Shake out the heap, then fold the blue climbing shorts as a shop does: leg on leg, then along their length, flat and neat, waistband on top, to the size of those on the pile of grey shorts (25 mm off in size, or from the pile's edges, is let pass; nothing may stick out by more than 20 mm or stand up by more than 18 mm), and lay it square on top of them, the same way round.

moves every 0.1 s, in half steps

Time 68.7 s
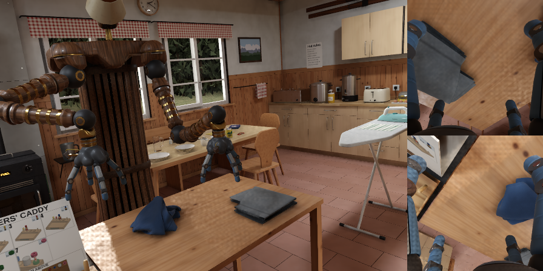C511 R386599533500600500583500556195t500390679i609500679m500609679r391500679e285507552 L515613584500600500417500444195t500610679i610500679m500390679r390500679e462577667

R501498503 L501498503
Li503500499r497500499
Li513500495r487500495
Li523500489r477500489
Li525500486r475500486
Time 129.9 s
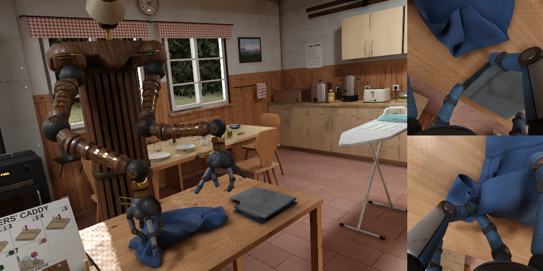C511 R434650516501600500591499540002t500493677i615500677m499515677r385500677e346537555 L514628583500600498445501583070t500545679i646500658m500455679r360500663e422557635

L500492509497514501500e513514510
L500492509496516500500e512516512
L502488510496516500500e513516515
L501484507496518500500e515518516
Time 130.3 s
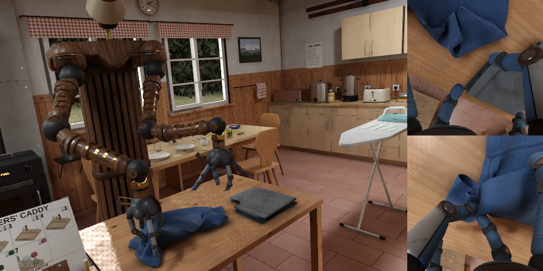C511 R434650516501600500591499540002t500493677i615500677m499515677r385500677e346537555 L514626584500600496455504589070t500545679i646500658m500455679r360500663e423561639

L501482507496520500500e516520518
L502478505495522497500e517520519
L504474502493522497500e519520520
L505470498493520497500e522518519
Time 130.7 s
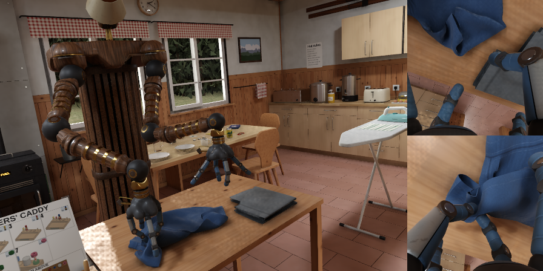C511 R434650516501600500591499540002t500493677i615500677m499515677r385500677e346537555 L515621584501600492471508595070t500545679i646500658m500455679r360500663e425566644

L508466493494518495500e526514515
L510462489494514493500e527512513
L510462487494510493500e529510509
L514460484494506493500e528506507
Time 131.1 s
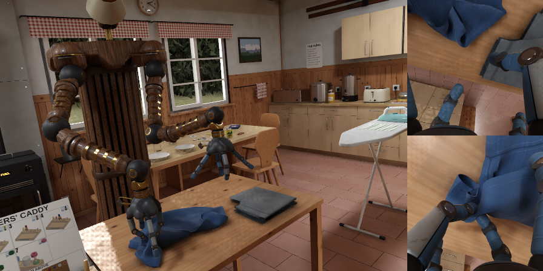C511 R434650516501600500591499540002t500493677i615500677m499515677r385500677e346537555 L517613580506599488481513597070t500545679i646500658m500455679r360500663e430570648

L512458484494504493500e531504506
L512458484494504493500e531502506
L513458482493502492500e531502506
L510458483493502492500e531502506
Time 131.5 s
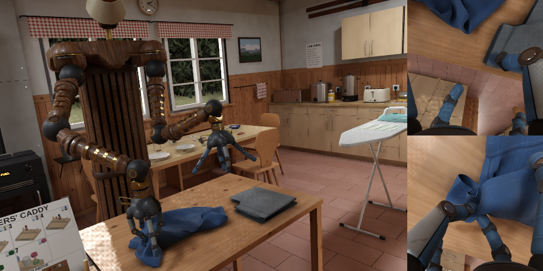C511 R434650516501600500591499540002t500493677i615500677m499515677r385500677e346537555 L520604576511598484484518597070t500545679i646500658m500455679r360500663e436571650

L506460483495502491500e531504506
L501462483495502491500e531504508
L499466484496504494500e531504510
L493470486496504494500e531504510
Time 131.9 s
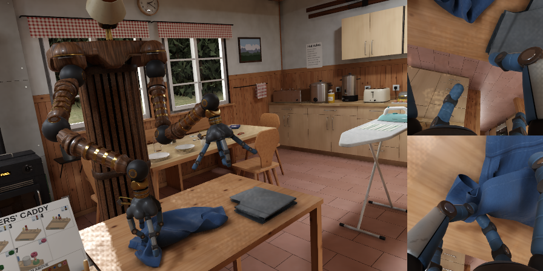C511 R434650516501600500591499540002t500493677i615500677m499515677r385500677e346537555 L520596571517597481488521597070t500545679i646500658m500455679r360500663e442572653

L488474488496504494500e527506513
L484476488496506494500e527504513
L479482488498506495500e528504516
L476488491500506496500e528506516
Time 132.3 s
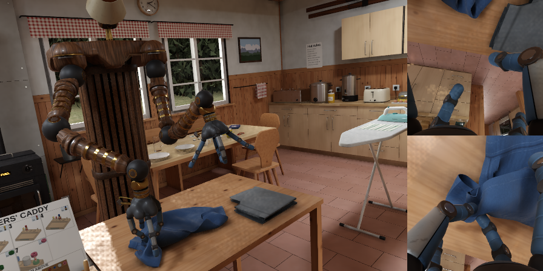C511 R434650516501600500591499540002t500493677i615500677m499515677r385500677e346537555 L516592568521596480493522597070t500545679i646500658m500455679r360500663e448574657

L472490493499506497500e525506516
L467496495499508497500e523506517
L463502498501508498500e522506519
L458506500503508499500e522508519
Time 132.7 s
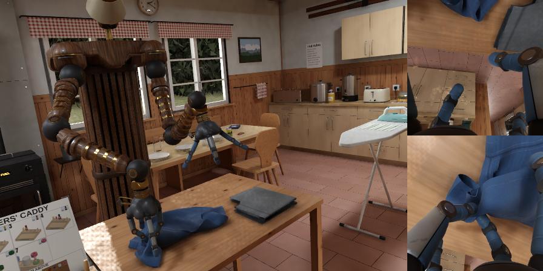C511 R434650516501600500591499540002t500493677i615500677m499515677r385500677e346537555 L508591566522595479498522598070t500545679i646500658m500455679r360500663e452577662

L454510503503508499500e522508519
L451516506504508500500e518508522
L449520509504508502500e517506521
L445524514505508503500e516508523
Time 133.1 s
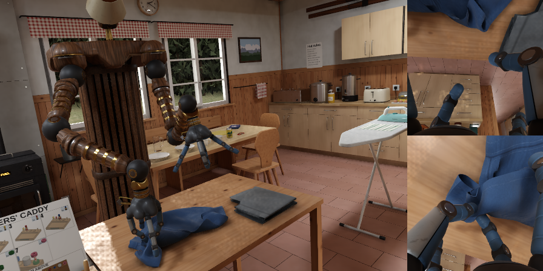C511 R434650516500600500591499540002t500493677i615500677m499515677r385500677e346537555 L497595567522596481504519598070t500545679i646500658m500455679r360500663e456579667

L441530516507508503500e516508523
L440530518507508503500e514508522
L440530520506508505500e512506521
L440528518504506506500e515506520
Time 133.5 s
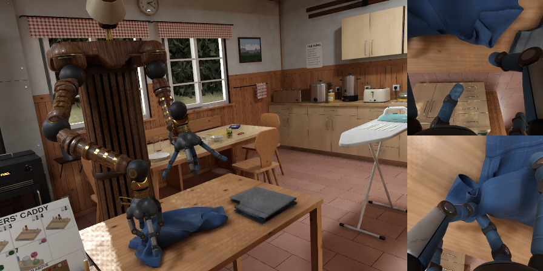C511 R434650516500600500591499540002t500493677i615500677m499515677r385500677e346537555 L483602571519597485510514599070t500545679i646500658m500455679r360500663e458581674

L448520515502504505500e519502516
L457512511500500504500e526496510
L468502502497496505500e535492506
L481494498494490508500e541488502
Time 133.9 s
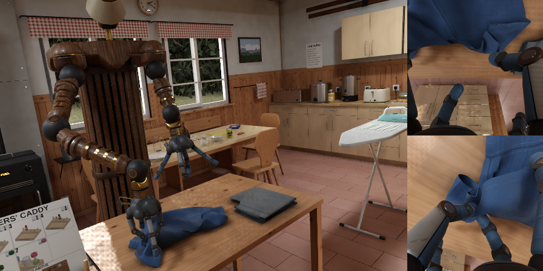C511 R434650516501600500591499540002t500493677i615500677m499515677r385500677e346537555 L474605572516597484508515599070t500545679i646500658m500455679r360500663e462582677

L492488494492486507500e547484503
L501484494490486506500e552480502
L509484495490484506500e554480503
L512486499492482507500e555480506
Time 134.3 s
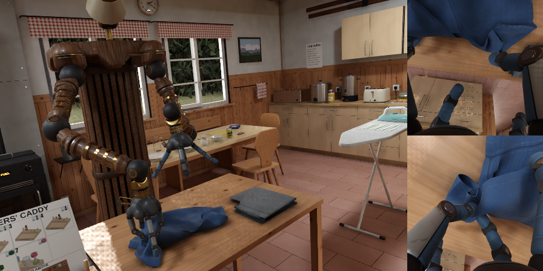C511 R434650516501600500591499540002t500493677i615500677m499515677r385500677e346537555 L475602570514597479494522597070t500545679i646500658m500455679r360500663e473579679

L514490502492482507500e556478509
L514494507494484508500e554476512
L516498514497484507500e553476514
L516502518497482507500e552478516
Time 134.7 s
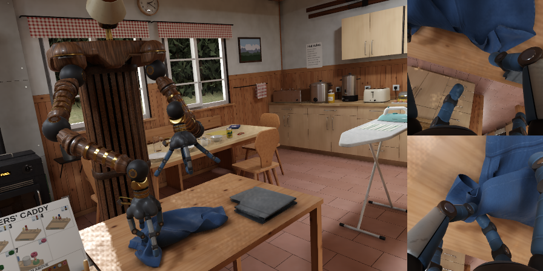C511 R434650516500600500591499540002t500493677i615500677m499515677r385500677e346537555 L478601572513597477480525595070t500545679i646500658m500455679r360500663e484574682

L517508521498482508500e551478520
L517512526500482509500e548476520
L514514531503482508500e545476521
L515516534503482508500e543478522
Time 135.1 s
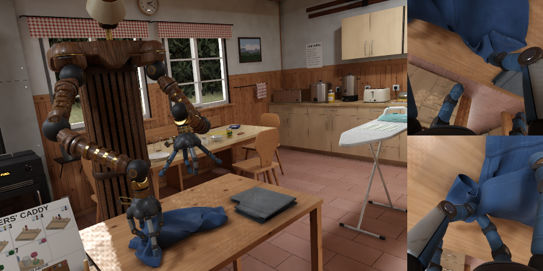C511 R434650516500600500591500540002t500493677i615500677m499515677r385500677e346537555 L481605577511597479465523591070t500545679i646500658m500455679r360500663e494570688

L514518535503482508500e539478525
L515520538506482507500e536478526
L513524542506484507500e535478525
L513524544506484507500e534480527
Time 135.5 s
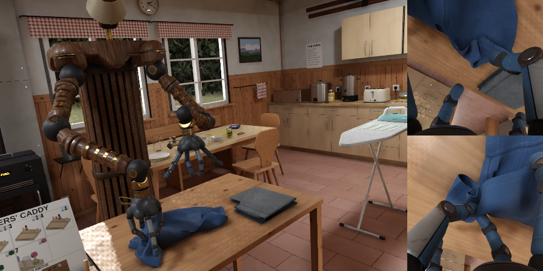C511 R434650516500600500591499540002t500493677i615500677m499515677r385500677e346537555 L484610586508598483452518586070t500545679i646500658m500455679r360500663e502566695

L513522544506484507500e530482525
L511522543508484506500e527482522
L511524543508484506500e525482521
L511522543506484505500e522482524
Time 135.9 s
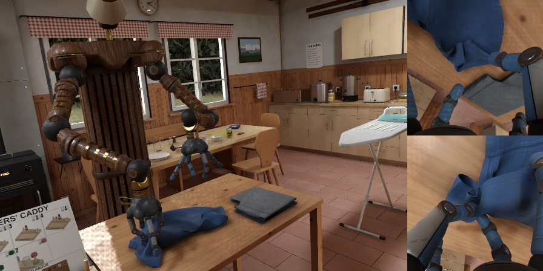C511 R434650516500600500591500540002t500493677i615500677m499515677r385500677e346537555 L487616595506599489441512580070t500545679i646500658m500455679r360500663e508563702

L506520543506486505500e520484523
L507520541506486505500e517486519
L506520538506488505500e516488517
L505516536507488503500e514488513
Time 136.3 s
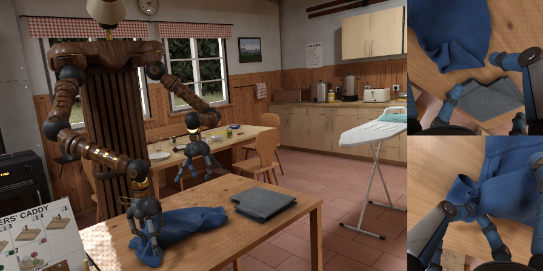C511 R434650517500600500591500540002t500493677i615500677m499515677r385500677e346537555 L488620604503600494433507573070t500545679i646500658m500455679r360500663e511560709

L503514535507490503500e512488512
L503512530505490503500e510490511
L502512528505492504500e508492511
L501510525505492504500e507492508
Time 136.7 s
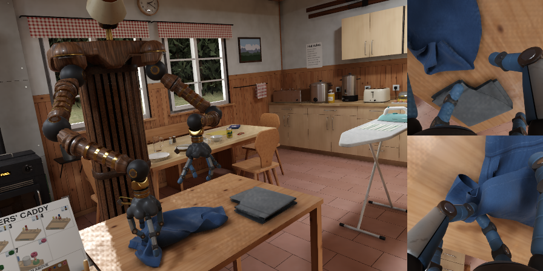C511 R434650516500600500591500540002t500493677i615500677m499515677r385500677e346537555 L489623610501600498427502568070t500545679i646500658m500455679r360500663e514558713

L501508521504494502500e506494505
L499504515502496501500e504496500
L499502511502496501500e503496499
L499502506
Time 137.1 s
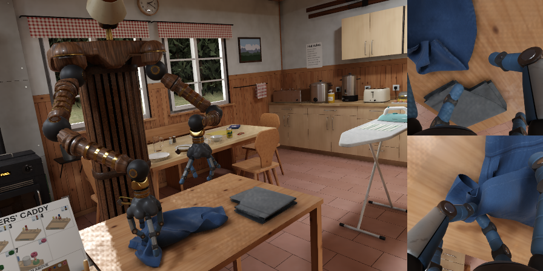C511 R434650516500600500591500540002t500493677i615500677m499515677r385500677e346537555 L490625613500600500425500566070t500545679i646500658m500455679r360500663e515557715

hold
L498500504
hold
L499498502
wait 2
L497498501
L496498500
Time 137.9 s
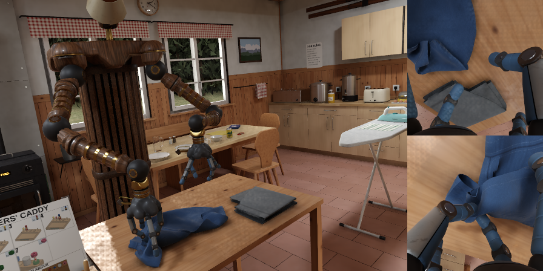C511 R434650516500600500591500540002t500493677i615500677m499515677r385500677e346537555 L490625613500600500425500566070t500545679i646500658m500455679r360500663e515557715

hold
L497498501
hold
hold
R503502499
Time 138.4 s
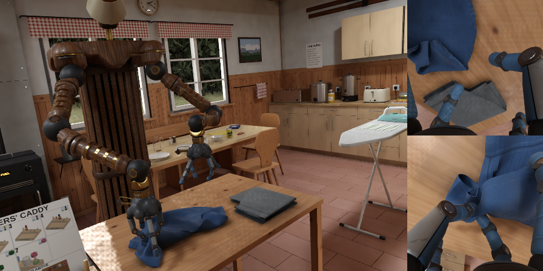C511 R435650516500600500591500540002t500493677i615500677m499515677r385500677e346537555 L489625613500600500425500566070t500545679i646500658m500455679r360500663e514557715

R507508494
R511514492
R514520489
R515522487
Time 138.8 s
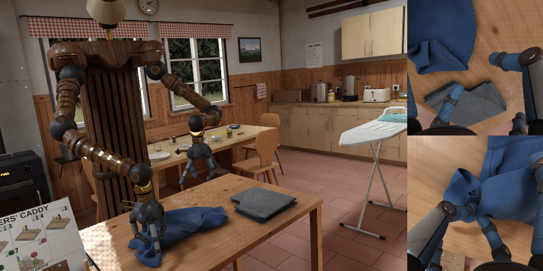C511 R438654514500600501591500540002t500493677i615500677m499515677r385500677e352538557 L489625613500600500425500566070t500545679i646500658m500455679r360500663e514557715

R515520487
R511514490
R508510493
hold
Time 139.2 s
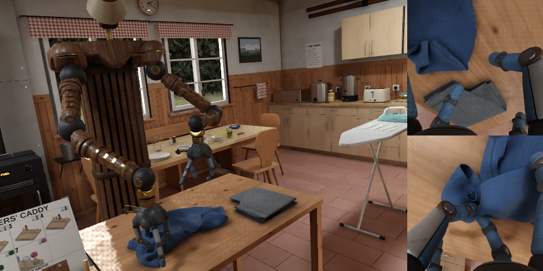C511 R440657512500600501591500540002t500493677i615500677m499515677r385500677e359539559 L489625613500600500425500566070t500545679i646500658m500455679r360500663e515557715

hold
hold
R497500501
hold
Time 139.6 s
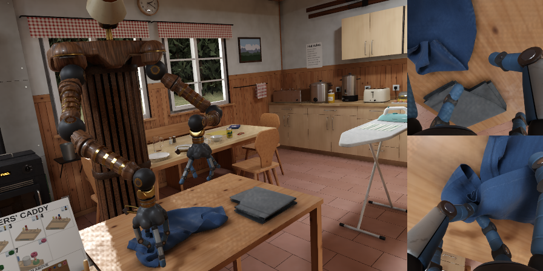C511 R440657511500600500591500540002t500493677i615500677m499515677r385500677e359540560 L489625613500600500425500566070t500545679i646500658m500455679r360500663e514557715

Rt500527479m501460468
Rt500515487i508500497m501472479r492500496
Rt500489498i516500491m501499495r480500489
Rt500477501i523500487m501520501r480500489
Rt500471502i517500490m501525503r479500486
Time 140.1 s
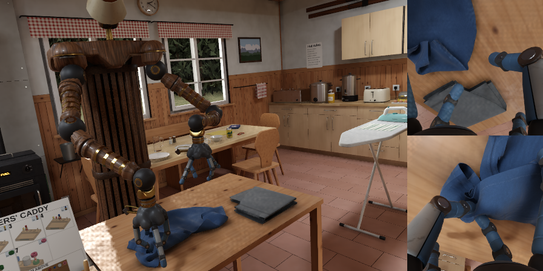C511 R440657511500600500591500540012t500484675i629500670m499516674r369500669e359540560 L489625613500600500425500566070t500545679i646500658m500455679r360500663e514557715

Rt500472503i514500490m501527505r485500489
Rt500479501i509500492m501512502
Rt500487501i505500495m500503501
Rt500496500i506500495m500496499
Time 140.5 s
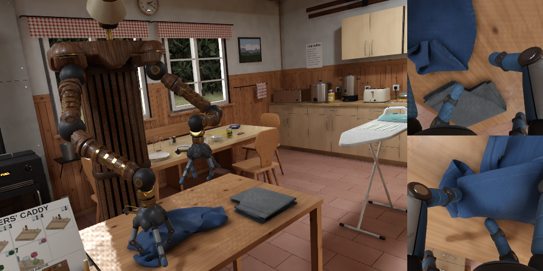C511 R440657511500600500591500540065t500454678i640500663m500539679r356500659e359540560 L489625613500600500425500566070t500545679i646500658m500455679r360500663e514557715

Rt500517495i503500497m500480492r501500501
Rt500531488i499500500m500465481r504500504
Rt500535484i493500505m500460475r508500506
Rt500521490i492500506m500474484r509500507
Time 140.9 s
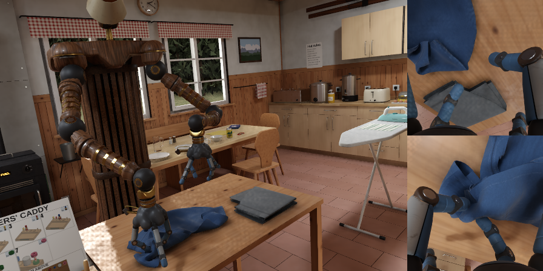C511 R440657511500600500591500540009t500481668i640500663m500509664r360500663e359540560 L489625613500600500425500566070t500545679i646500658m500455679r360500663e514557715

Rt500506500i492500506m500494500r508500506
Rt500498504i492500505m500504506r508500505
Rt500496505i492500505m500508508r508500505
Rt500498504i492500505m500507508r508500505
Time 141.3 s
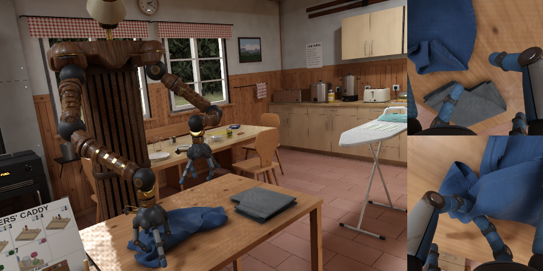C511 R440657511500600500591500540008t500481671i630500669m500509667r371500670e359540560 L489625613500600500425500566070t500545679i646500658m500455679r360500663e514557715

Rt500499504i492500505m500505507r508500505
Rt500501503i491500505m500503505r508500504
Rt500501503i494500503m500501504r503500501
Rt500501502i501500499r499500499
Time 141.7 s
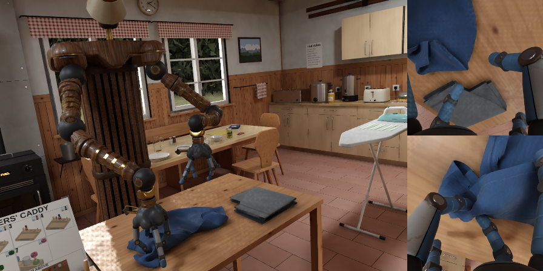C511 R440657511500600500591500540014t500481677i621500675m500515675r379500675e359540560 L489625613500600500425500566070t500545679i646500658m500455679r360500663e514557715

Ri508500496m500501502r493500496
R499494502t500500501i511500494r490500494
R499480502t500499501i511500493m500502501r489500493
R496464503i509500494r490500494
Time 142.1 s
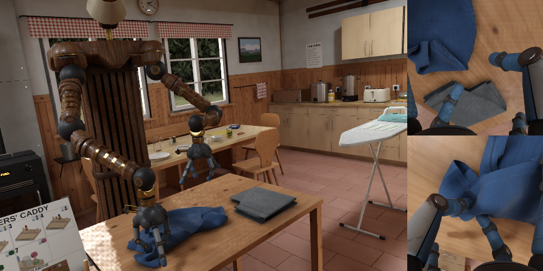C511 R440656511500600500591500540015t500481678i630500670m500516677r370500669e358539559 L489625613500600500425500566070t500545679i646500658m500455679r360500663e514557715

R496450505i508500494r492500495e484476482
R494440508t500497500i513500490m500506501r487500490
R490444511500504500500t500492500m500511501
R483454512502508501500t500487500m500516501
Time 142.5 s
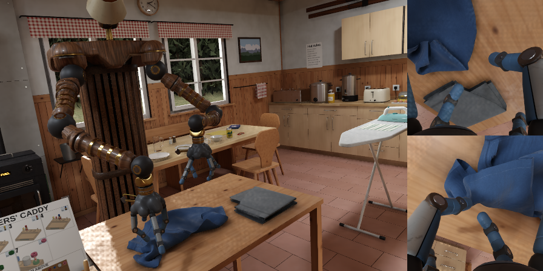C511 R439644513501600499592500539023t500478678i643500660m500521678r357500660e351534554 L489625613500600500425500566070t500545679i646500658m500455679r360500663e514557715

R475460519502510501500t500485501m500517501
R467462524500510500500m500512501
R452466531500510500500t500494500e444490487
R443470535502510501500e441490490
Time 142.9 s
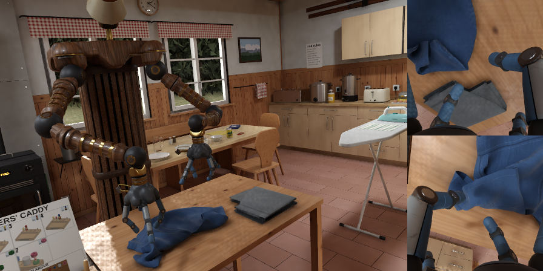C511 R432636518500600499595500532054t500463679i645500658m500537679r354500658e338531551 L489625613500600500425500566070t500545679i646500658m500455679r360500663e514557715

R436476541502510501500e433498497
R433482543502510501500e430504502
R440490538502508501500e442504506
R456496528502506501500 L499498502
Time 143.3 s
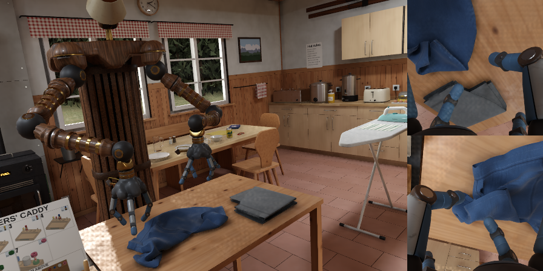C511 R419632526500600499597500525055t500463679i645500658m500537679r354500658e321531551 L489625613500600500425500566070t500545679i646500658m500455679r360500663e514557715

R477498516
R492500507
hold
hold
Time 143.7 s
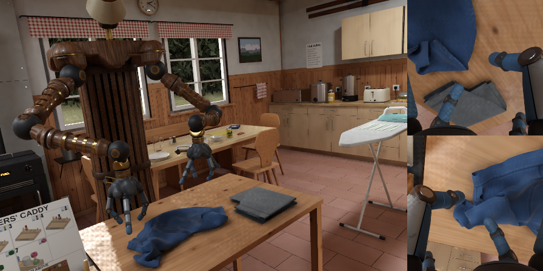C511 R416632528500600500597500524055t500463679i645500658m500537679r354500658e318532552 L489625613500600500425500566070t500545679i646500658m500455679r360500663e514557715

R499498502
hold
R497498501
R496498500
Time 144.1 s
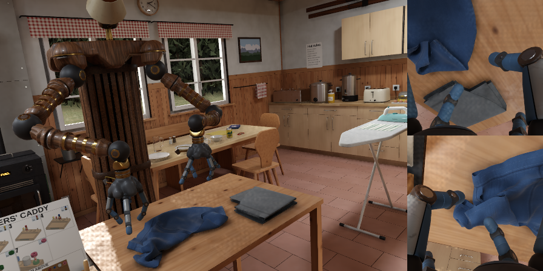C511 R415632528500600500597500524055t500463679i645500658m500537679r354500658e318532552 L489625613500600500425500566070t500545679i646500658m500455679r360500663e514557715

hold
hold
hold
R500508509500502500500t500504500m500495499
R499520515500506500500
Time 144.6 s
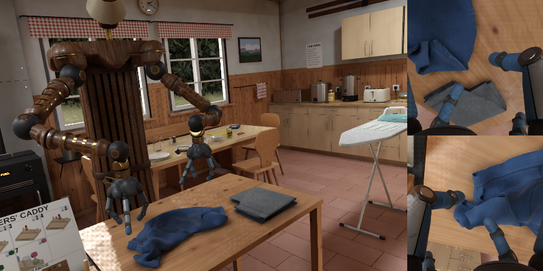C511 R415633528500600500597500523054t500463679i645500658m500537679r354500658e318532552 L489625613500600500425500566070t500545679i646500658m500455679r360500663e514557715

R501532521500508500500t500504500m500495500
R502540523500508500500t500502499m500496498r501500500
R500544524500508500500t500510495i495500504m500484493r503500503
R499546521500510500500t500502499i501500500m500497499r500500499e515526511
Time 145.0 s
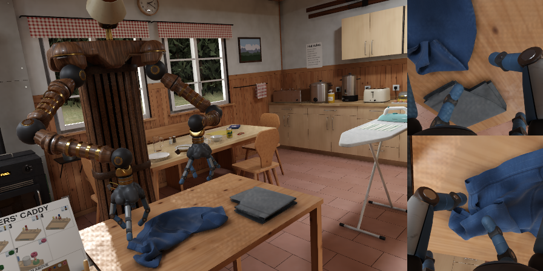C511 R416642533500600500599500517040t500469677i645500658m500529677r355500658e319538555 L489625613500600500425500566070t500545679i646500658m500455679r360500663e514557715

R500546518500510500500t500507497i496500503m500489496r504500503e516524512
R501548516500508500500t500510496i493500506m500485493r506500505e517526515
R498548513498506499500t500496502i502500498m500504502r497500497e516526514
R499546511498504499500t500493504m500512505r490500491
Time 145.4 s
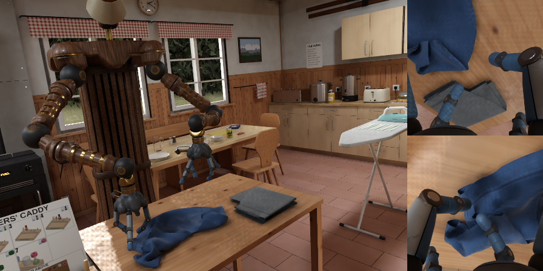C511 R416653536500600500599500511018t500478674i640500663m500516671r363500665e322543558 L489625613500600500425500566070t500545679i646500658m500455679r360500663e515557715

R497536507r490500491
R497526505r492500493
R498514504
Rm500501501
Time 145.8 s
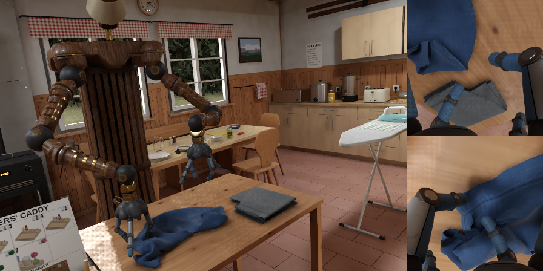C511 R416659537500600500600500510043t500468679i645500658m500531678r355500658e323547560 L489625613500600500425500566070t500545679i646500658m500455679r360500663e515557715

Rr499500499
hold
R499498502
R499502502
R499508502
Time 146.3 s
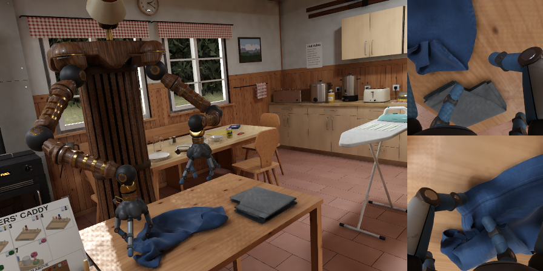C511 R416660537500600500600500510044t500468679i646500657m500532679r354500657e323547560 L489625613500600500425500566070t500545679i646500658m500455679r360500663e515557715

R499510502
R499510502
R499510502
R499510502
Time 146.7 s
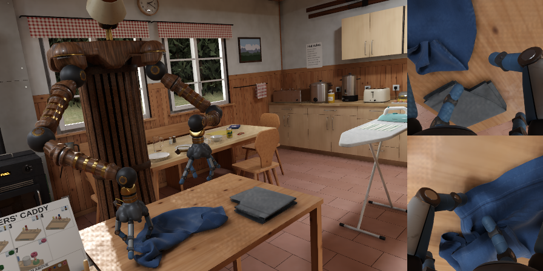C511 R416662537500600500600500510044t500468679i646500657m500532679r354500657e324548561 L489625613500600500425500566070t500545679i646500658m500455679r360500663e515557715

R499508502
R499508502
R497510501
R497510501
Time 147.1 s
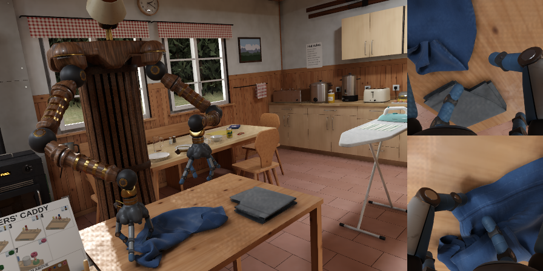C511 R416664537500600500600500510043t500468679i646500657m500531679r354500657e325549562 L489625613500600500425500566070t500545679i646500658m500455679r360500663e515557715

R497510501
R497498501
Rm500502501
hold
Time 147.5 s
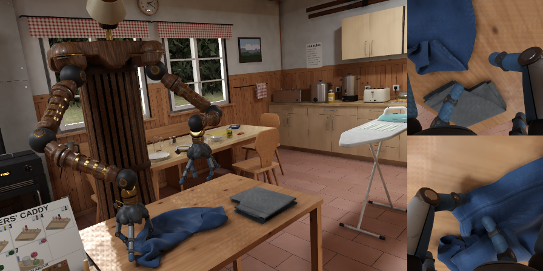C511 R416664537500600500600500510043t500468678i646500657m500531679r354500657e325549562 L489625613500600500425500566070t500545679i646500658m500455679r360500663e515557715

hold
hold
hold
Rt500504500m500496500
hold
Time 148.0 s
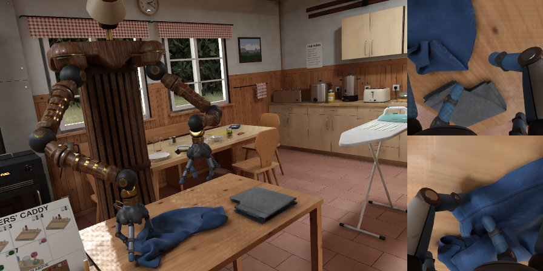C511 R416664537500600500600500510040t500470679i646500657m500530679r354500657e325549562 L489625613500600500425500566070t500545679i646500658m500455679r360500663e515557715

R499500502t500504500
Rt500504500m500495500
Rt500504500
R497502501t500504500m500496500
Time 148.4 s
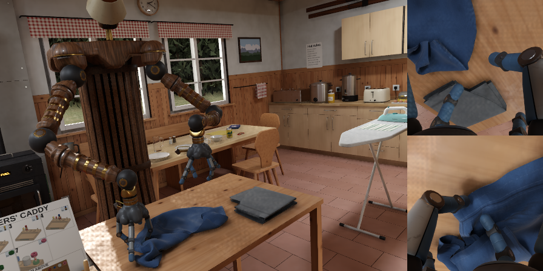C511 R416664537500600500600500510031t500475679i646500657m500526679r354500657e325549562 L489625613500600500425500566070t500545679i646500658m500455679r360500663e515557715

Rt500505500m500495500
Rt500505500
Rt500505500m500496500
Rt500505500m500495500
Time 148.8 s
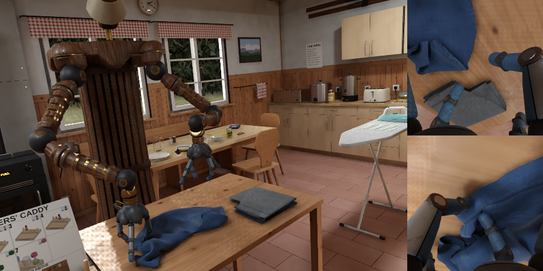C511 R416664537500600500600500510022t500480679i646500657m500521679r354500657e325549562 L489625613500600500425500566070t500545679i646500658m500455679r360500663e515557715

Rt500505500
Rt500505500m500495500
R499500502t500505500m500495500
Rt500506500m500495500
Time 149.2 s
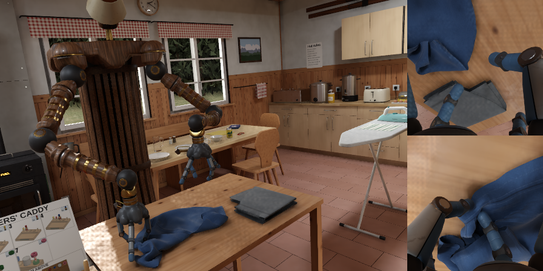C511 R416664537500600500600500510013t500485680i646500657m500518679r354500657e325549562 L489625613500600500425500566070t500545679i646500658m500455679r360500663e515557715

Rt500506500m500494500
R496502503t500507499m500499499
Rt500514492i498500503m500481489r502500502
Rt500526482i495500504m500463475r506500505
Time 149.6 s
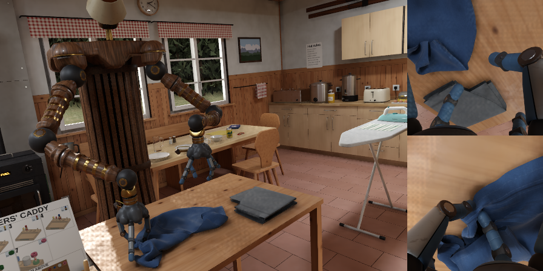C511 R416664537500600500600500510003t500491679i645500658m499514678r354500658e325549562 L489625613500600500425500566070t500545679i646500658m500455679r360500663e515557715

Rt500534474i492500506m500452462r507500506
Rt500530476i492500506m501458465r508500506
Ri492500506m501458465r508500506
R497502501i492500505r508500506
